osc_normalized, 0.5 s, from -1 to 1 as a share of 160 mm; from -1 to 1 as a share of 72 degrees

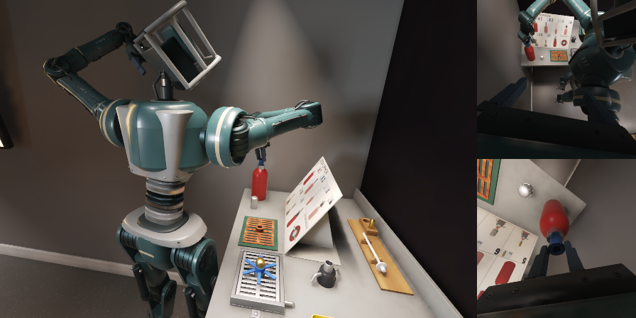R 495 -183 227, 22 -14 -97, 51 86 0, 31. L 239 242 617, 1 -67 -74, -100 1 -2, 110. Base. Camera -542 -486 573, 88 36 -31, 39 -92 4

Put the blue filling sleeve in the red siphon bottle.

[0.001, 0.001, -0.122, 0.000, 0.000, 0.000, 0.16, 0.000, 0.000, 0.000, 0.000, 0.000, 0.000, -1.00, 0.000, 0.000, 0.000]
